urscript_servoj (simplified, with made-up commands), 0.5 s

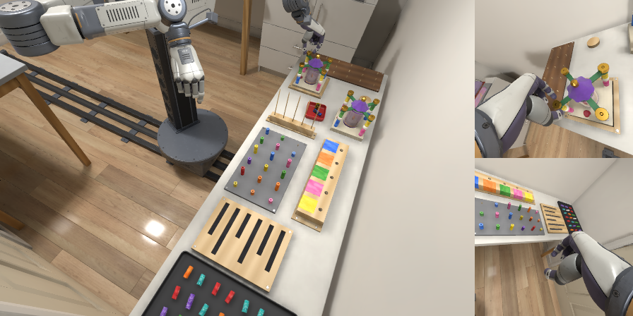R joints 98 54 -93 130 -121 90 -89, 485 -193 1009, 0 0 -100, 97 -26 0, 17, tips 15 24 125, 15 69 126, 6 43 74, -10 40 66, -22 39 60. L joints 102 75 -116 131 51 -95 121, 430 384 920, 1 -1 -100, -46 -89 0, 15, tips 16 -26 125, 15 -68 126, 6 -44 74, -10 -40 66, -22 -39 59. Torso joints 674. Base. Camera 1014 -471 1517, -44 38 -81, 61 79 4
right: servoj([1.7073, 0.9401, -1.6173, 2.2737, -2.1152, 1.5781, -1.5497])
right: rq_move(209)
right: set_thumb([0.015, 0.024, 0.125])
right: set_index([0.015, 0.069, 0.126])
right: set_middle([0.006, 0.043, 0.074])
right: set_ring([-0.010, 0.040, 0.066])
right: set_little([-0.022, 0.039, 0.060])
left: servoj([1.7794, 1.3038, -2.0218, 2.2853, 0.8819, -1.6652, 2.1164])
left: rq_move(216)
left: set_thumb([0.016, -0.026, 0.125])
left: set_index([0.015, -0.068, 0.126])
left: set_middle([0.006, -0.044, 0.074])
left: set_ring([-0.010, -0.040, 0.066])
left: set_little([-0.022, -0.039, 0.059])
set_torso([0.674])
set_base([0.000, 0.000, 0.0000])

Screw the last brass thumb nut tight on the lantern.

right: servoj([1.7034, 0.9409, -1.6196, 2.2758, -2.1206, 1.5757, -1.5466])
right: rq_move(208)
right: set_ring([-0.010, 0.041, 0.066])
right: set_little([-0.021, 0.039, 0.059])
left: servoj([1.6861, 1.0935, -1.9146, 2.0304, 1.2801, -1.9336, 2.7692])
left: set_thumb([0.016, -0.027, 0.124])
left: set_index([0.015, -0.067, 0.125])
left: set_middle([0.006, -0.044, 0.073])
left: set_little([-0.021, -0.039, 0.059])
set_torso([0.677])
set_base([0.000, 0.000, -0.0001])
